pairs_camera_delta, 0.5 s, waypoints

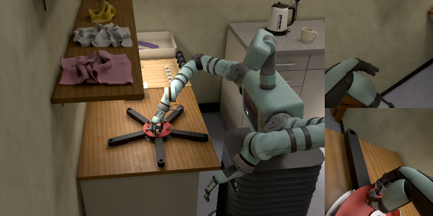R -24 121 1795, 0 84 54, -75 36 -56, 16, tips 17 26 104, 19 57 105, 5 52 104. L 185 267 1093, 0 85 53, 96 -16 24, 81, tips 13 10 103, 18 -89 104, 3 -90 105. Base. Camera 1123, 0 -84 -54

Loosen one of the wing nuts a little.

R: position x=-1 y=+1 z=-2 rotation rx=-0.4 ry=-15.7 rz=-9.9 grip=-4 thumb thumb_x=-3 thumb_y=+3 thumb_z=+0 index index_x=+1 index_y=-4 index_z=-1 middle middle_x=+0 middle_y=+1 middle_z=+0 | L: position x=+0 y=+0 z=+0 thumb thumb_x=+0 thumb_y=+0 thumb_z=+0 index index_x=+0 index_y=+0 index_z=+0 middle middle_x=+0 middle_y=+0 middle_z=+0 | base forward=+0 left=+0 turn_left=+0.0
